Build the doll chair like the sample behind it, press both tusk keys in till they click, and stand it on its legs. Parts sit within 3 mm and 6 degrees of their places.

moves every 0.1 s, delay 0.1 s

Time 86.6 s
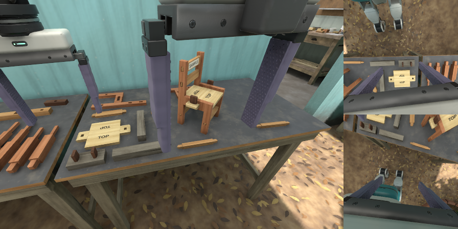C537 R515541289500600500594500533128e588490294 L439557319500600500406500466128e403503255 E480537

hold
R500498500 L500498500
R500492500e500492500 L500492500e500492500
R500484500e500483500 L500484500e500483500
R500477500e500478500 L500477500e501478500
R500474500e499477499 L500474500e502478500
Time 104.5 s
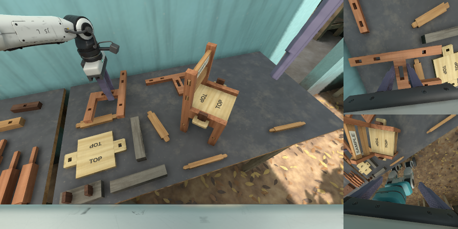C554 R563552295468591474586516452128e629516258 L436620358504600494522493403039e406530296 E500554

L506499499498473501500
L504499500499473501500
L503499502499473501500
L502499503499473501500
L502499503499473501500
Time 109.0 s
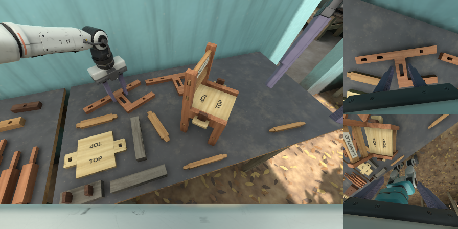C554 R562559295463588471582516446107e630519258 L441627365500600501574499567051e413534299 E500554

R491546500490513508460 L495471501499499499500
R491550500489514509465 L496482501
R490551499489515509500e506517490
R489551499489515508500e504514493 L500499500
R489551499489515508500
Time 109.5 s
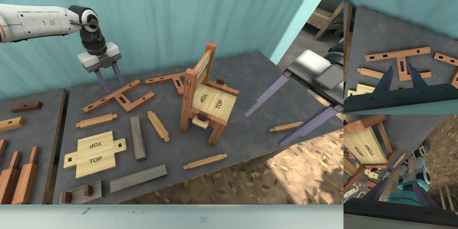C554 R556585295442574466563514423088e634530254 L439616365501600500573499568051e411528298 E500554

R489551500490515507500
R488550500491516507500
R487547500491515506500
R486540501492513505500
R488532502495510504500
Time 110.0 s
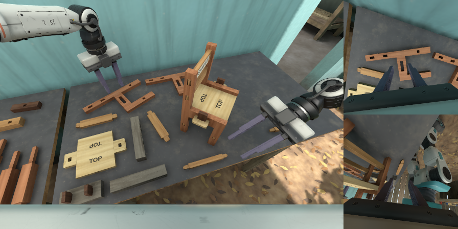C554 R549613295424558472537504407053e634539254 L439615365501600500573499568051e411528298 E500554

R491523501497508502500
R494513501498505501500
R497505501
hold
hold
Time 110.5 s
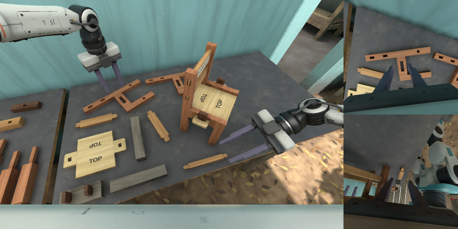C554 R546622295419554477527500404053e633544257 L439615365501600500573499568051e411528298 E500554

hold
R497506499500500500482
R494513498e496501509
R492518497e495505510
R491520498e494508511
R491518497
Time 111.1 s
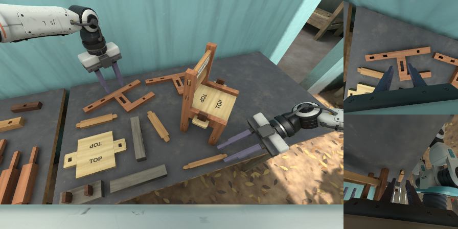C554 R544627295419554477528500404035e632545260 L439616365501600500574499568051e411528298 E500554

R493512498
R497506499
hold
hold
R500500500500500500465
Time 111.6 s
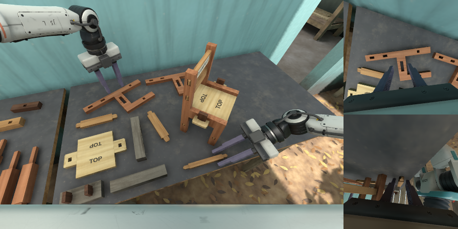C554 R541632294419554477528500404035e630548263 L439616365501600500574499568051e411528298 E500554

hold
hold
hold
hold
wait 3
R500490501
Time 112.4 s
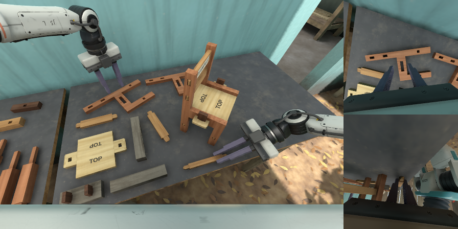C554 R541632294419554477528500404016e630548263 L439616365501600500573499568051e411528298 E500554

R499479501501500500500
R495469499504498497500
R489462497509496495500
R482458497514492492500
R477457498518489490500e498475503
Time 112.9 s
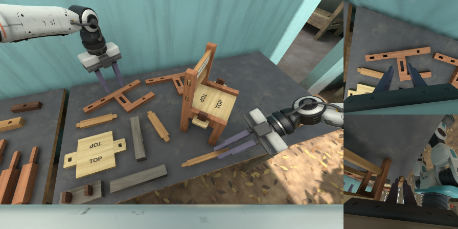C554 R537617293424561479532508406016e633542258 L439616365501600500573499568051e411528298 E500554

R473460501519487489500e492471516
R470463504519486489500
R469466508519485489500
R468469513519485489500
R467472518518484490500e461462536
